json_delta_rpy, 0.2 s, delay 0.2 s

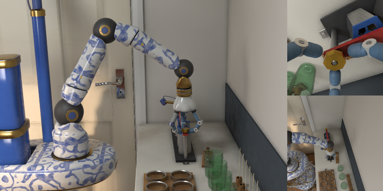R 503 26 121, 1 0 -100, 84 55 1, 39, tips 0 -28 132, 24 14 133, -23 14 132. Base. Camera 361 -1640 720, -1 97 -26, 100 0 -3

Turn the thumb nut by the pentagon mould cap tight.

{"arm": {"position": {"x": -0.2, "y": -0.3, "z": 0.5}, "rotation": {"roll": -0.5, "pitch": 0.5, "yaw": 25.1}}}
